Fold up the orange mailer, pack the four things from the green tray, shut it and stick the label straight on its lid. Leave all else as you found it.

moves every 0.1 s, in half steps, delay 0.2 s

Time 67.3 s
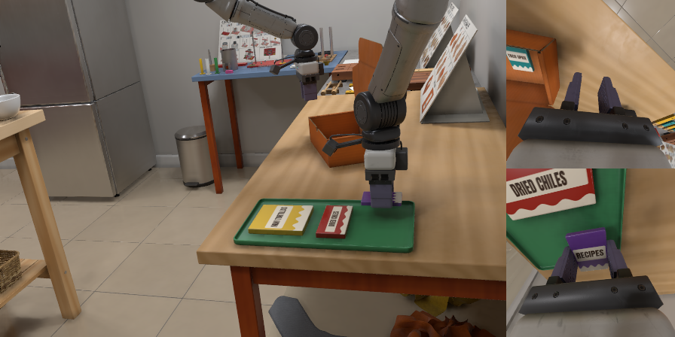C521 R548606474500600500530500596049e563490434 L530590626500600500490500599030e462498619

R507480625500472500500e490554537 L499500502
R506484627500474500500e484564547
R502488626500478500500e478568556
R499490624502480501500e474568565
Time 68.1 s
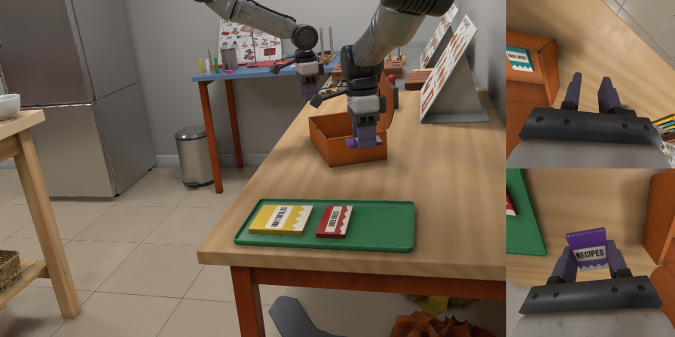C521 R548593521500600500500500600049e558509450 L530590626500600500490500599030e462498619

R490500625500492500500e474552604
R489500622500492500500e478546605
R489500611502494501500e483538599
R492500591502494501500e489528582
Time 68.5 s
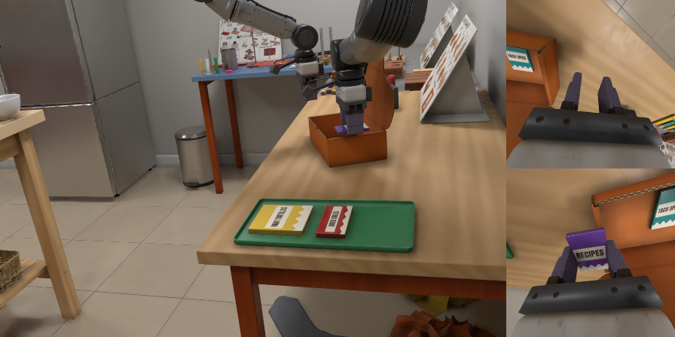C521 R546593548500600500494500600049e551521471 L530590626500600500490500599030e462498619

R497498552
R500498517
hold
hold
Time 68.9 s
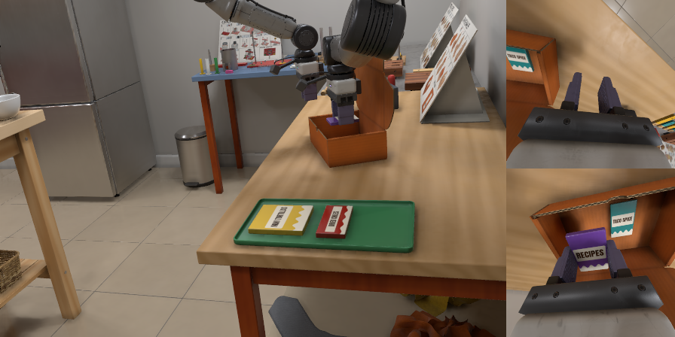C521 R545593568500600500489500599049e549527488 L530590627500600500490500599030e462498619

hold
hold
R500528500
R500556500
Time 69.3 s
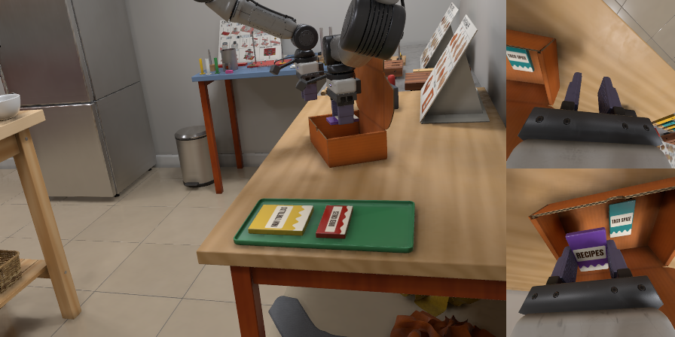C521 R545593567500600500489500599049e549527488 L530590626500600500490500599030e462498619

R500570500
R500574500500500500500
R500566500e516510526
R500552500e515510523
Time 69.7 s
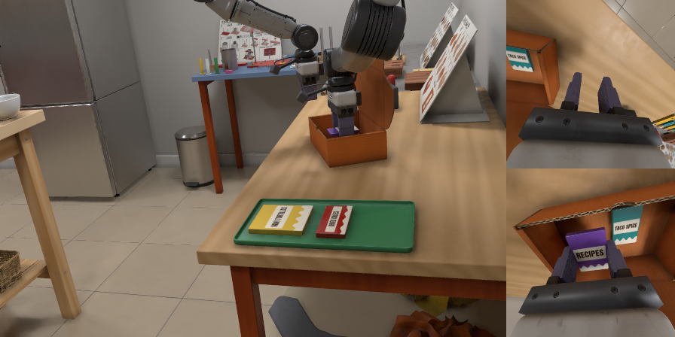C521 R545603567500600500489500599049e550529491 L530590626500600500490500599030e462498619

R502536501
R500522500
R500508500
hold
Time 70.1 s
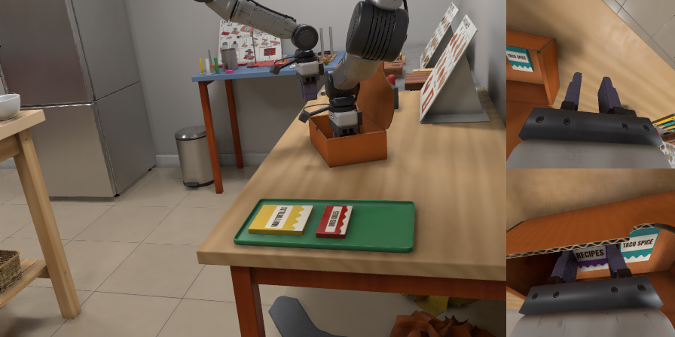C521 R545615567500600500489500599049e552530496 L530590626500600500490500599030e462498619

hold
R500500500500500500521
hold
hold
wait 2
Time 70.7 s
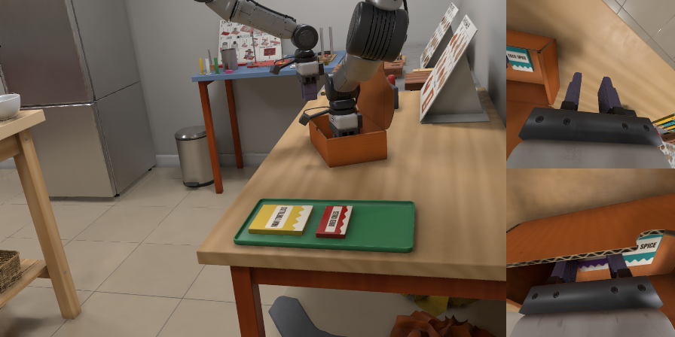C521 R545616567500600500489500599049e552531496 L530590626500600500490500599030e462498619

hold
hold
hold
R500478500
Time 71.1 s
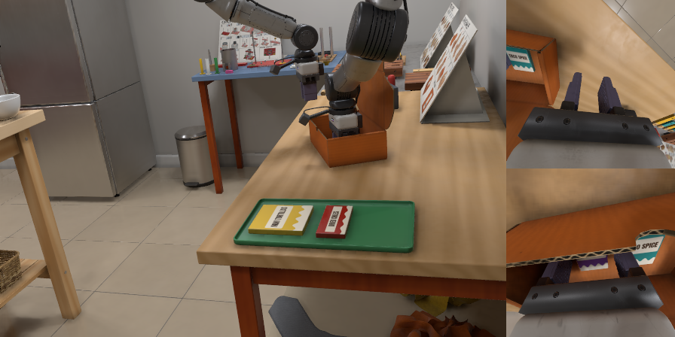C521 R545616567500600500489500599070e552531496 L530590626500600500490500599030e462498619

R500440500
R499410491e489486457
R501394477e490482444
R506406446498492499500
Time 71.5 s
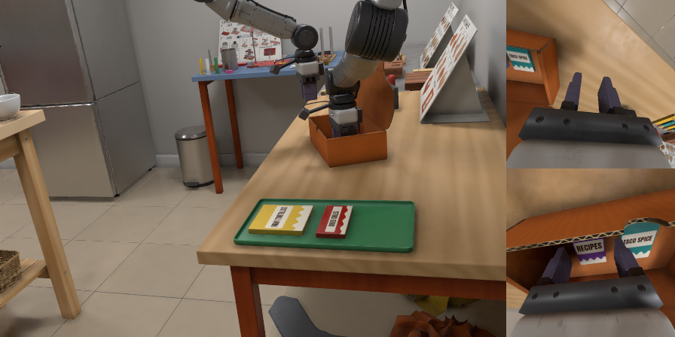C521 R545610568500600500489500599070e551530494 L530590627500600500490500599030e462498619

R507440410498480499500
R509474383500472500500
R512496371500470500500e555460388
R510508371500470500500e561454395
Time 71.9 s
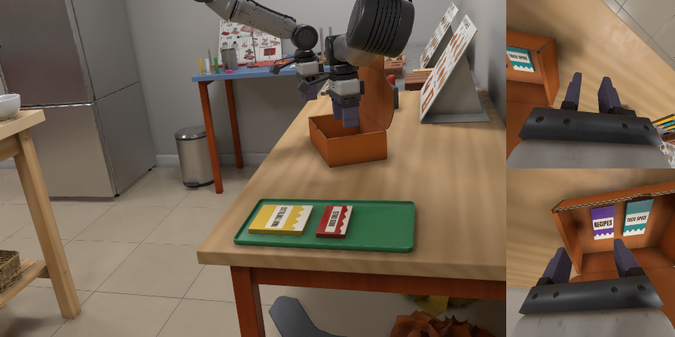C521 R546592557500600500483500599070e551525478 L529590627500600500490500599030e462498619

R509510373498472499500e559448405
R500510373498472499500e553444415
R491512374500468500500
R475514376500462500500
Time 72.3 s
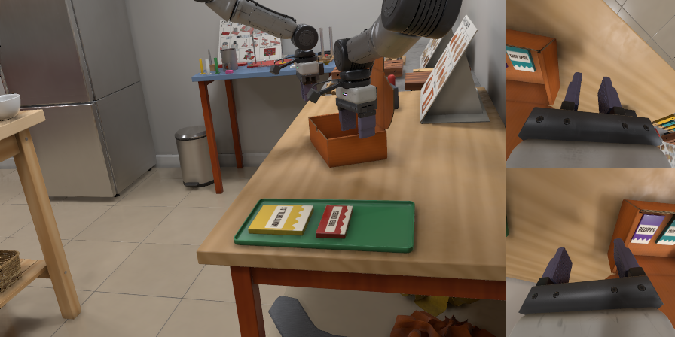C521 R548592530500600500462500593070e563515456 L530590626500600500490500599030e462498619

R461516381500452500500
R448518387500446500500
R442518391500444500500
R437518392500444500500e509478482
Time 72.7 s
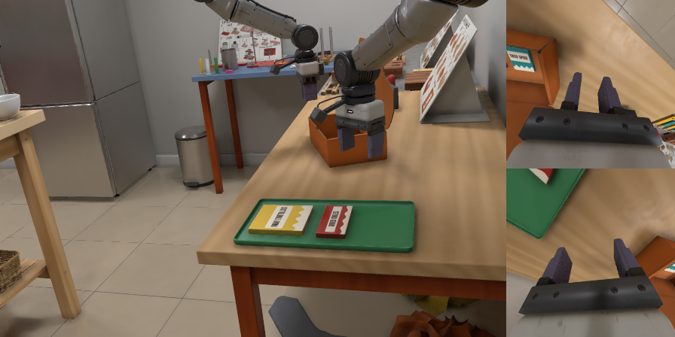C521 R543595504500600500437500578070e571503442 L530590626500600500490500599030e462498619

R437520393500440500500
R448528409498448499500
R458540432497468501500
R475536460499486502500
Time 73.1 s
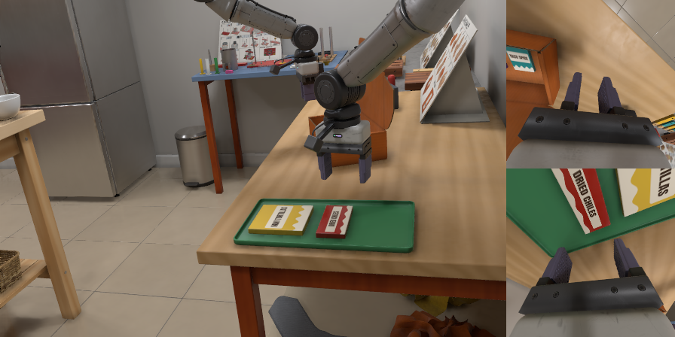C521 R530599480501600501410500544070e573498437 L530590626500600500490500599030e462498619

R489518483
hold
R499500502500500500500
hold
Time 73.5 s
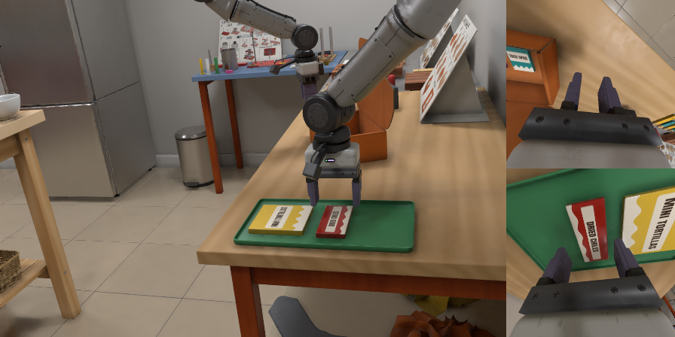C521 R524605470500600500405500530070e570499439 L530590626500600500490500599030e462498619

hold
hold
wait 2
R498520499
R496540499
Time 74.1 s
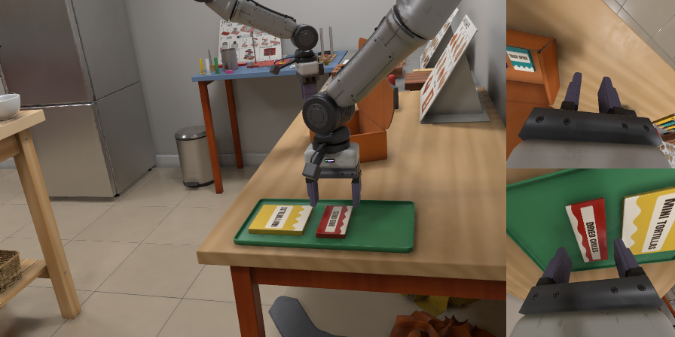C521 R524605470500600500405500530070e570499439 L530590626500600500490500599030e462498619

R497544501
R499538502
R501528498
R500518500
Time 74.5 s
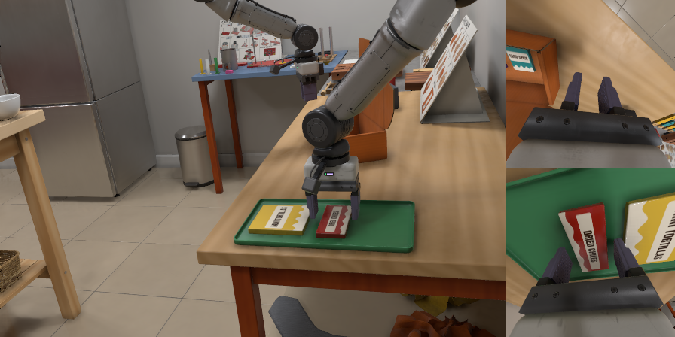C521 R523613470500600500405500530070e568503442 L530590626500600500490500599030e462498619

hold
R500502500
hold
hold
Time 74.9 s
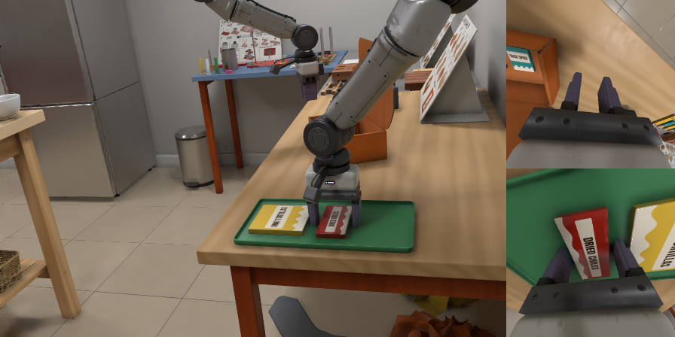C521 R524616470500600500405500530070e566505444 L530590626500600500490500599030e462498619

R500500500500500500460
R500500500500500500460
R500500500500500500460
hold
R500500500500500500460
R500500500500500500460
R500500500500500500490
R500500500500500500490
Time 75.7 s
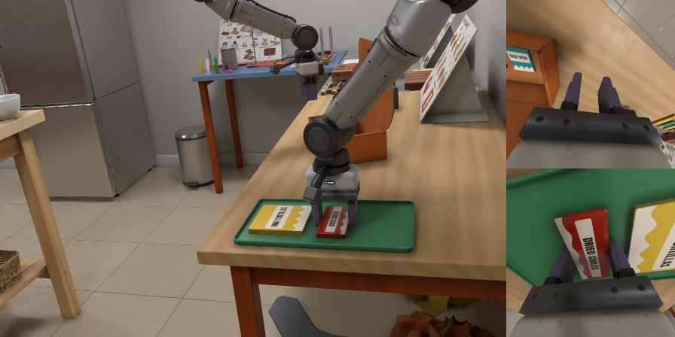C521 R524616470500600500405500530054e566505444 L530590626500600500490500599030e462498619

R500496500500500500490
R500472500500500500490
R501444503e522472472
R514420518500498500500
R530414544500494500500
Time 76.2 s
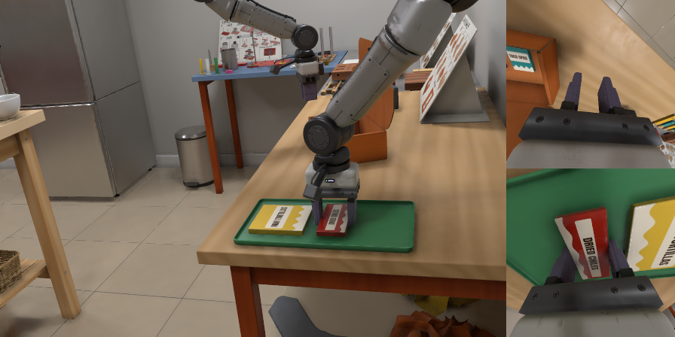C521 R523614470500600500405500530053e567504443 L530590627500600500490500599030e462498619

R545436576500486500500
R560464599501480498500
R568482612501476498500
R568486612500478500500e532544534
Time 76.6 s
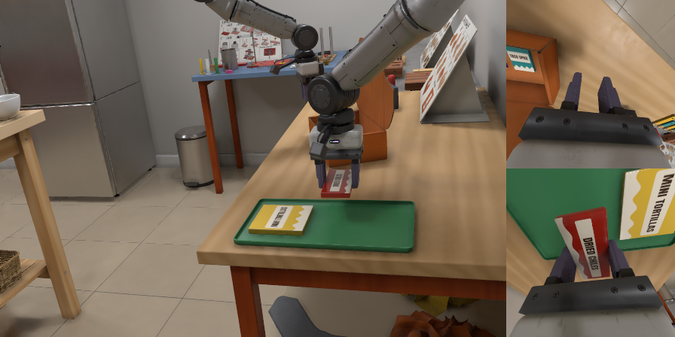C521 R529598479499600500403500525053e574498437 L530590626500600500490500599030e462498619

R559488613500478500500e528550543
R551490617500478500500e520556553
R535494623500484500500
R523496627500488500500
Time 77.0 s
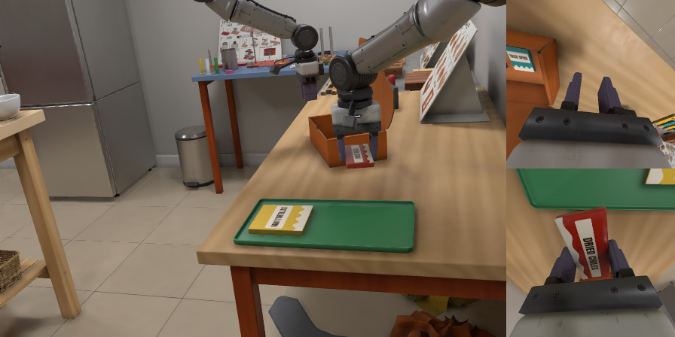C521 R543594503500600500400500509053e581506444 L530590626500600500490500599030e462498619

R508498628500492500500
R499498629500494500500
R493500628502492501500e480560602
R492500630503492499500e483554609
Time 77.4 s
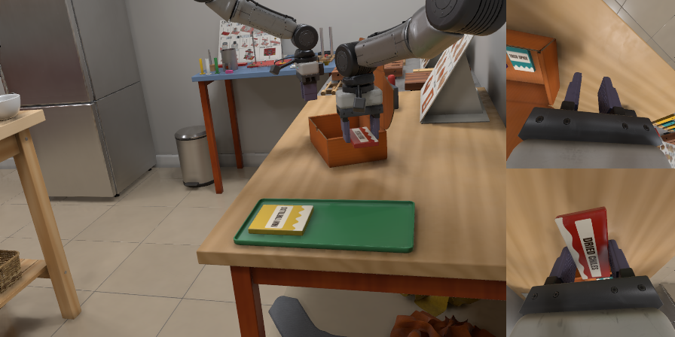C521 R548593529500600499400500498053e579520459 L530590626500600500490500599030e462498619

R491500627500494500500e480546612
R489498627500494500500e479536614
R492500615500494500500
R494500597500494500500
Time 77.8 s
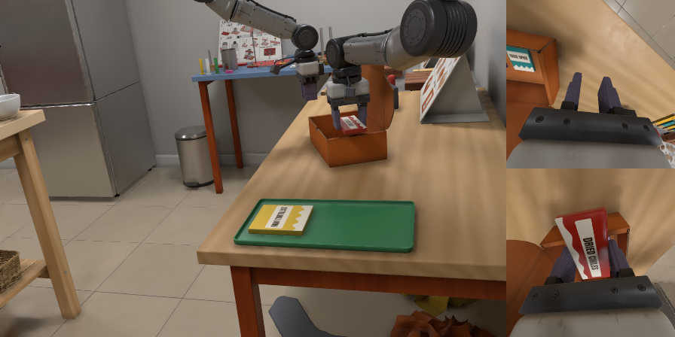C521 R546593557500600500400500493053e575531482 L530590626500600500490500599030e462498619

R498500555
R500498517
hold
hold
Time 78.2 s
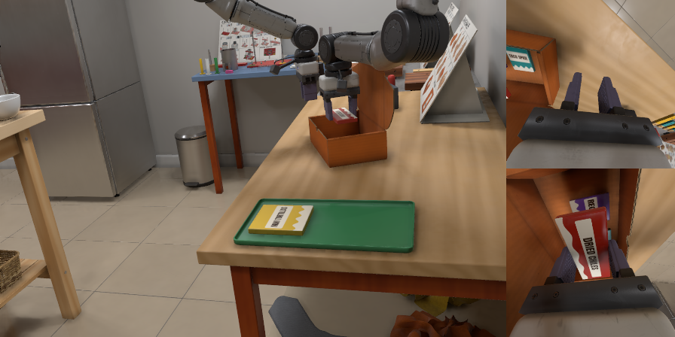C521 R545593577500600500401500489053e571535500 L530590627500600500490500599030e462498619

R499500502
hold
R498518499
R501550498
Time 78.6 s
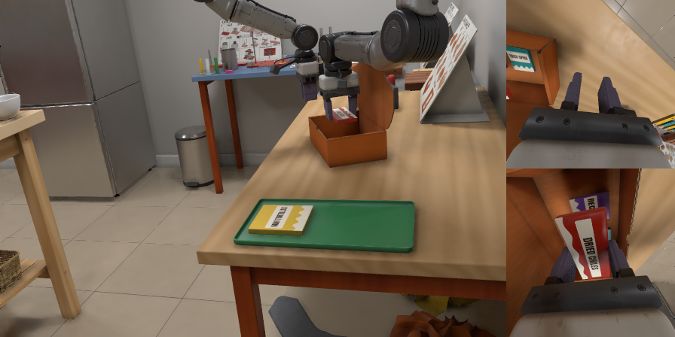C521 R545593577500600500401500489053e571535500 L530590626500600500490500599030e462498619

R500574500
R500582500
R500568500
R502544501
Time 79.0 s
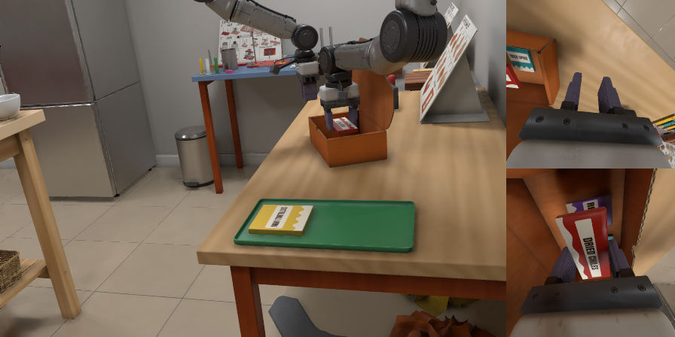C521 R545602577500600500401500489053e571536502 L530590626500600500490500599030e462498619

R502520501
R500506500
hold
hold
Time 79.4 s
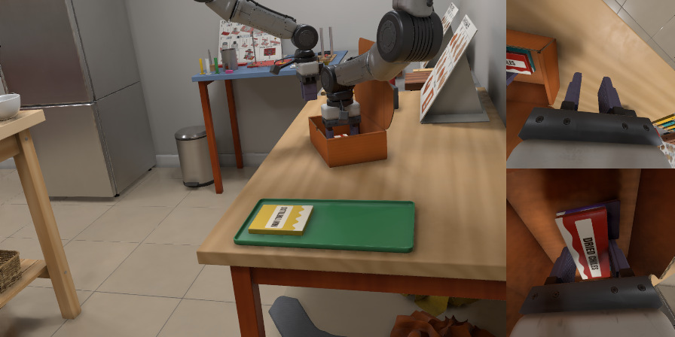C521 R545613577500600500401500490053e571536506 L530590626500600500490500599030e462498619

hold
R500500500500500500516 L500500500500500500470
hold
hold
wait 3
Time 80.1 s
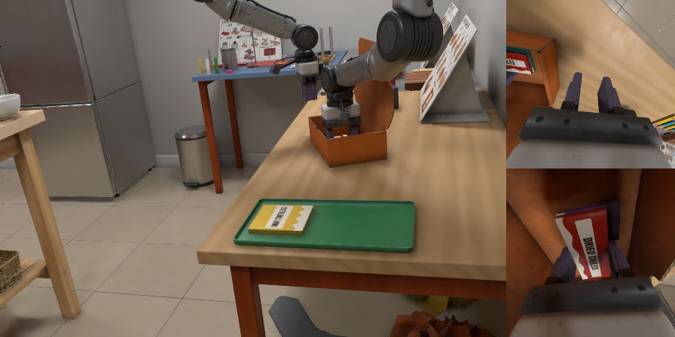C521 R545613577500600500401500490057e571536506 L530590626500600500490500599024e462498619

hold
hold
R500478500 L502500501500502500500
R500436500e508498480 L507500505499506502500
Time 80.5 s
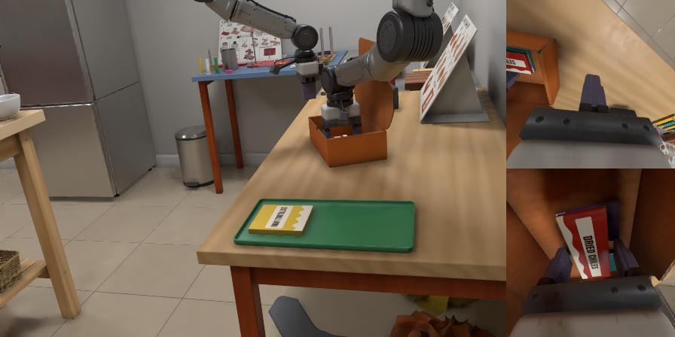C521 R545613577500600500401500490069e571536506 L530590626500600500490500599000e462498619

R495406496500504500500e504496469 L512500507497510501500
R488398487500512500500 L513498510498514499500
R480418479500530500500 L513498511498514499500
R476454478501556503500 L513500510497514501500
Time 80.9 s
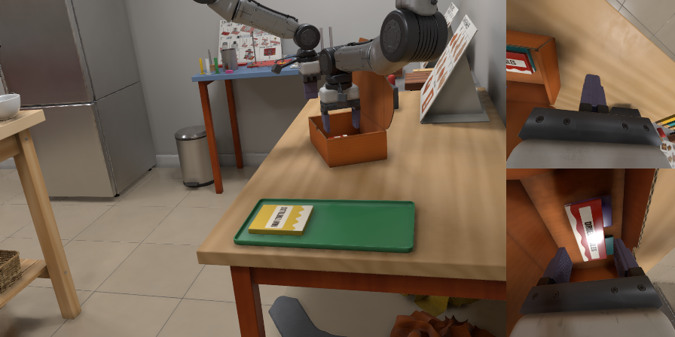C521 R545599576500600500400500492069e571535502 L531590627500600499495501600000e463499622

R477482476501574503500 L515500510497514501500
R474492473502578501500 L515500510497514501500
R470496471502578501500e436474460 L513500510497516501500
R471498469504578501500e437470463 L515500510498516499500
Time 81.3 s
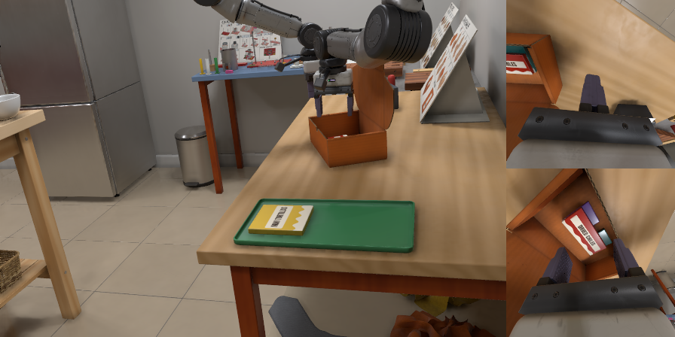C521 R540589571499600501406498534069e561532493 L534590630500600497506503600000e465501628

R471500469504578501500e437466464 L517498511498514499500
R469500469504578501500e436462466 L513498510497514501500
R469500469502578501500e436460471 L513500510497516501500
R470500467502578501500 L515500510498514499500
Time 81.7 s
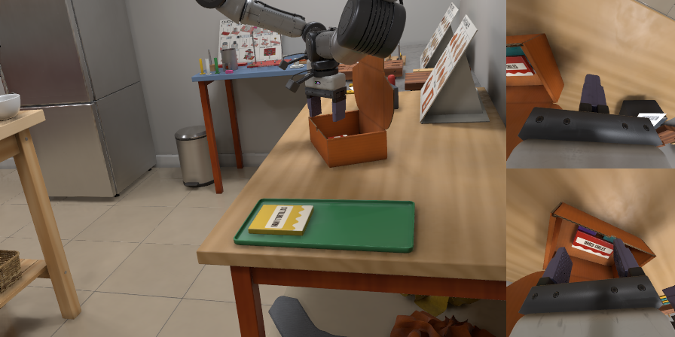C521 R533589565499600504440496580069e547526485 L538590632499600496517504599000e467502634

R470500467504578501500 L515500510498514499500
R470500467504578501500 L513500510497514501500
R473500470502572501500e448456484 L513500510497514501500
R473498475501566503500e457460490 L513498510498512499500
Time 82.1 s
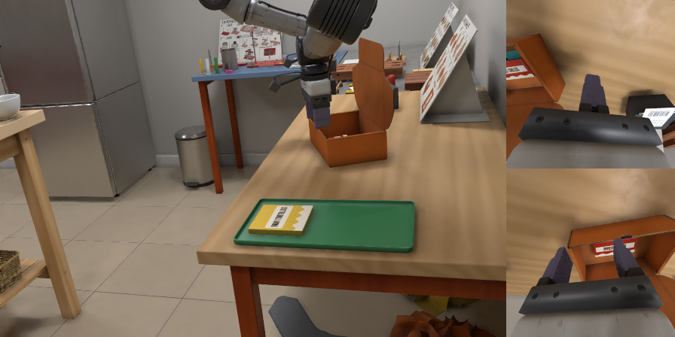C521 R527589558501600506494494600069e534516479 L541590634498600495528506596000e469504640

R481498482502548501500 L510498506500508500500
R491500490502522501500 L504500501500504500500
hold
hold
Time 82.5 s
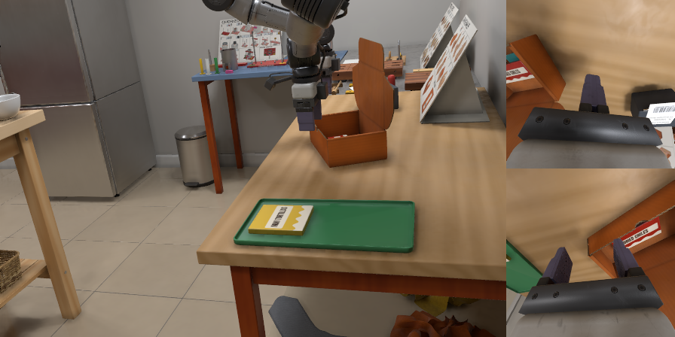C521 R522589553502600507535493593069e524508476 L543589635497600494535507594000e472505644

hold
hold
B500499500
B497495501
B490488502
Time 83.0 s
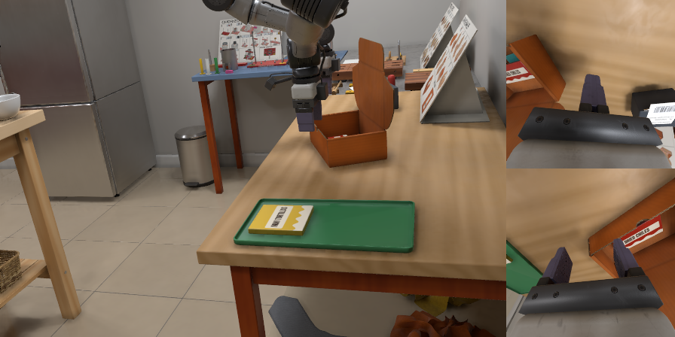C521 R523589553502600507535493593069e524507476 L543589635498600494535507593000e472505645

B483480502
B477471503
B472464504
B467458505
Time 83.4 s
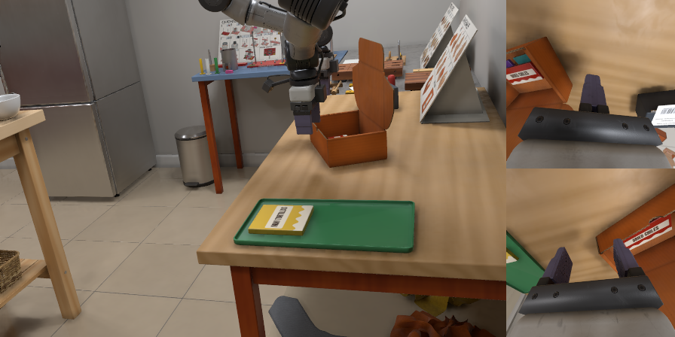C521 R520589545502600507535493594069e522507470 L540589628498600494534507594000e470505639

B463453506
B459450507
B457448507
B457447506
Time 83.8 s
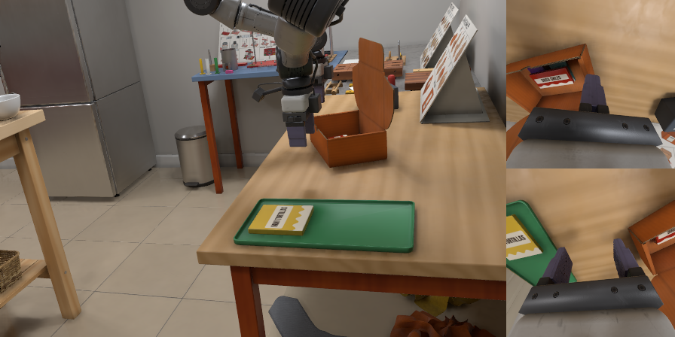C521 R514589522502600507533493594069e517507449 L533589605498600494533507594000e463505616

B457448506
B458451506
B461454506
B465459505
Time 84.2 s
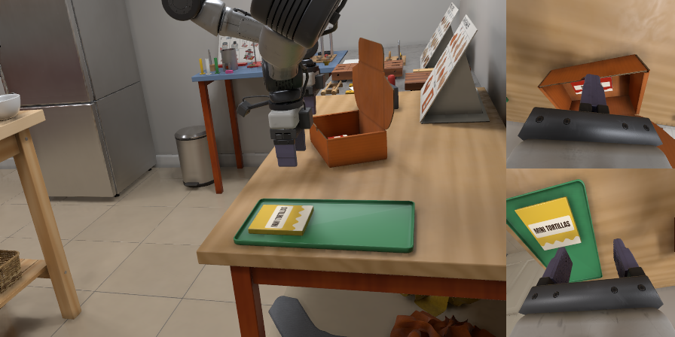C521 R506589493502600507531493595069e511507420 L523590577498600493531507595000e453505587

B470465504
B476472504
B482479503
B488487502
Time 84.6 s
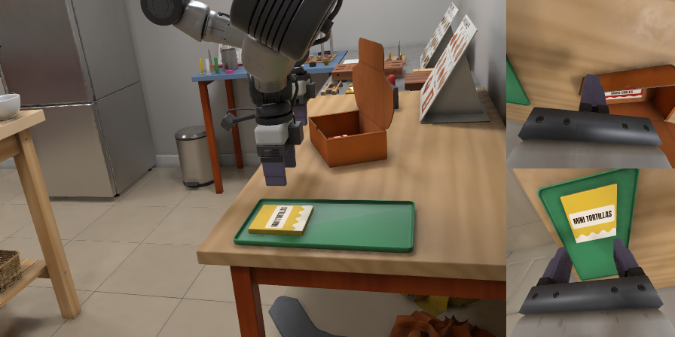C521 R499589472502600507530493595069e505507397 L515590555498600493530507595000e445505563

hold
hold
R502500505
hold
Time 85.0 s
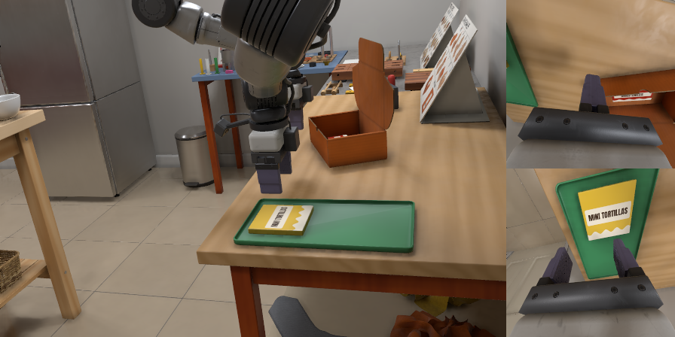C521 R497589465502600507529493595069e503507389 L513590549498600493529507595000e442505554

hold
L500500500
hold
hold
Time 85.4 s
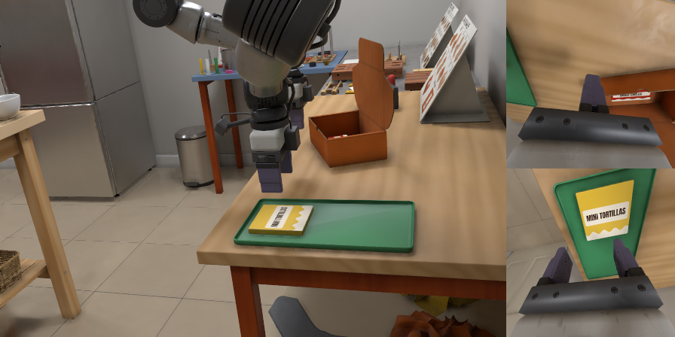C521 R498589466502600507529493595069e504507390 L513590550498600494529507595000e442505555

R493508492500500500460 L492504459
R487516485500500500460 L486508416
R483522475500500500460 L479510383
R484524477 L478512375
R487530485500500500460 L479512374
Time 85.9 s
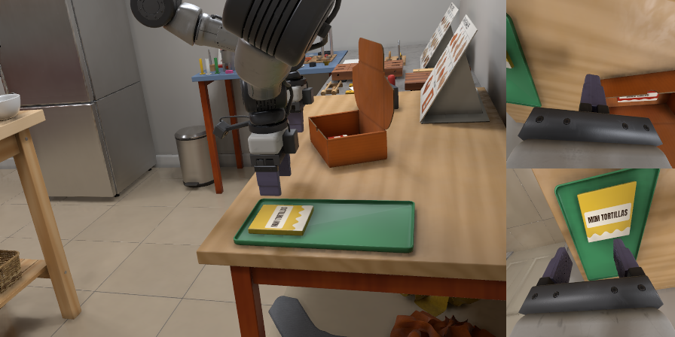C521 R496591465502600507529493595069e503507389 L512590542498600493529507595000e441506549

R490536489500500500460 L478512371
R496538494500500500460 L477518373
R499538497500500500465 L480528381
R500534500 L485552418
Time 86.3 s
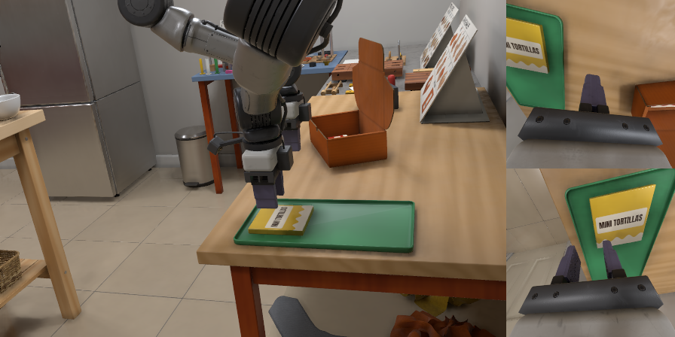C521 R493597461502600507529493595035e504508389 L507593515498600494529507595000e439505529

R499530502e512516512 L492570459
R501516503 L498552490
L501518498
R498500499
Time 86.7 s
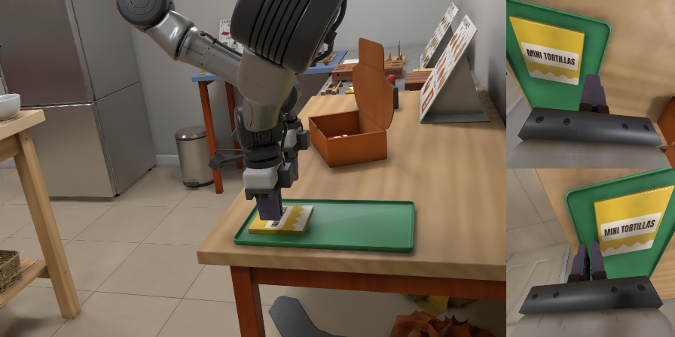C521 R493605460502600507529493595002e506511392 L504603496498600494529507595000e443507517

hold
hold
hold
L499500502
L500500504
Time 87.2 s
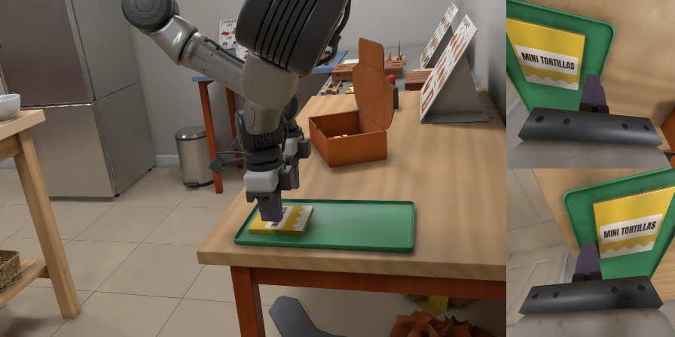C521 R493605461502600507529493595000e506511393 L504606496498600494529507595000e444508517

hold
hold
hold
hold
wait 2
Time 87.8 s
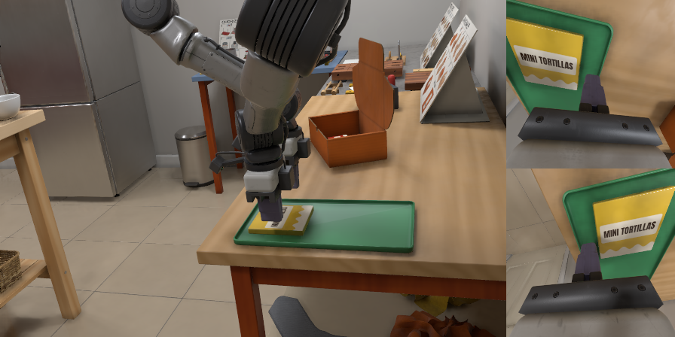C521 R493605461502600507529493595000e506511393 L504606497498600494529507595000e444508517

R498520499 L499518493
R497538497 L497536488
R501544498 L497542492
R500538500 L499536497
R499526502 L500526500
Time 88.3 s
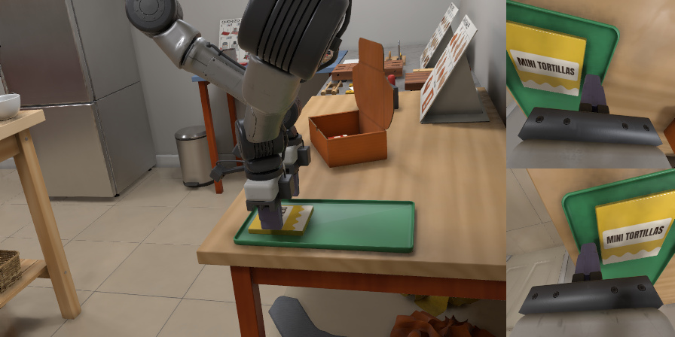C521 R493611460502600507529493595000e507513395 L504611495498600494529507595000e446509516

R500516500 L500518500
R503508503 L496508494
R504502511 L496502489
R504500515 L495500487
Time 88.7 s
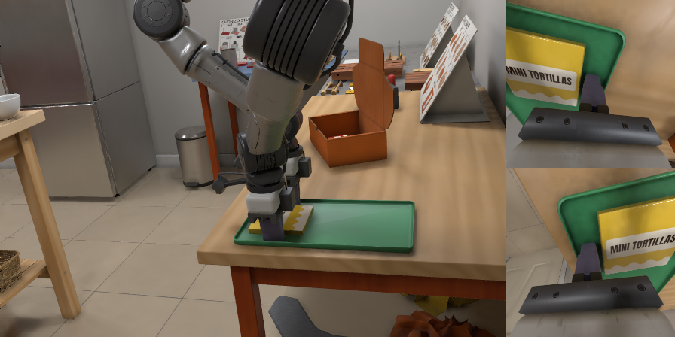C521 R493616460502600507529493595000e508515398 L503616495498600494529507595000e449512516

R503500512 L496500489
R503500508 L497500492
hold
hold
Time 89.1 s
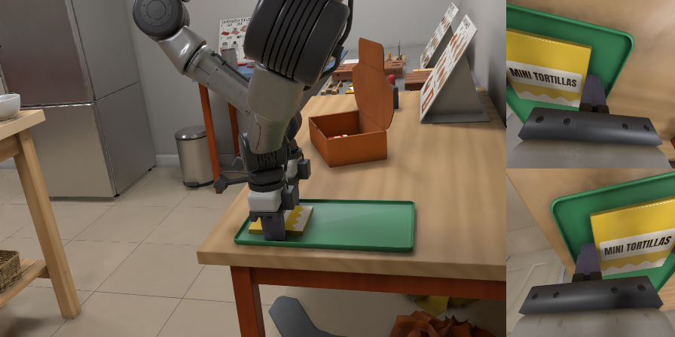C521 R493616462502600507529493595000e508516400 L503616493498600494529506595000e449512515

R502482505 L498482495
R502462505e496488480 L498462495
R500438504e491480467 L497438492
R499420506e485472462 L494420493
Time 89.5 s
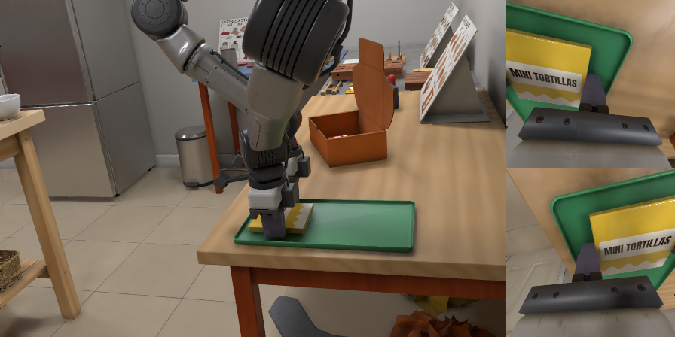C521 R494613462502600506529493595000e507515399 L503613493498600494529506595000e449511514

R488414512502498501500e479468470 L482414501497498501500
R479422517502492501500 L466422506497494501500
R480448519502482501500 L457448511498482499500
R485472517503474499500 L454472509498472499500
